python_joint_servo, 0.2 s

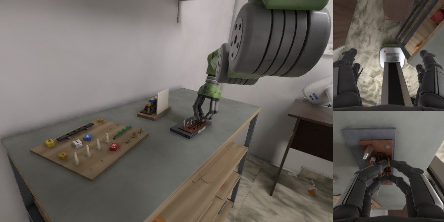R joints 88 2 58 34 138 137 -109, 132 -613 52, 15 24 -96, -87 49 -1, 1, tips 19 -8 147, 18 10 148, -18 7 146, -18 -8 146. L joints -18 -23 87 53 109 160 -143, 452 79 190, 0 0 -100, 0 -100 0, 126, tips 18 74 147, 18 -74 147, -18 -74 147, -18 74 147. Torso joints 806. Base. Camera 190 102 357, 13 -92 -37, -99 -16 6
right.servo_j([1.543, 0.030, 1.018, 0.586, 2.404, 2.389, -1.900])
right.gripper.move(0.001)
right.move_thumb(0.019, -0.008, 0.147)
right.move_index(0.018, 0.010, 0.148)
right.move_middle(-0.018, 0.007, 0.146)
right.move_ring(-0.018, -0.008, 0.146)
left.servo_j([-0.306, -0.400, 1.514, 0.930, 1.904, 2.799, -2.502])
left.gripper.move(0.126)
left.move_thumb(0.018, 0.074, 0.147)
left.move_index(0.018, -0.074, 0.147)
left.move_middle(-0.018, -0.074, 0.147)
left.move_ring(-0.018, 0.074, 0.147)
torso.move(0.806)
base.move(0.000, 0.000, 0.000)

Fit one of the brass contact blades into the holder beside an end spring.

right.gripper.move(0.005)
right.move_thumb(0.019, -0.010, 0.146)
right.move_index(0.018, 0.011, 0.147)
right.move_middle(-0.018, 0.009, 0.145)
right.move_ring(-0.018, -0.010, 0.145)
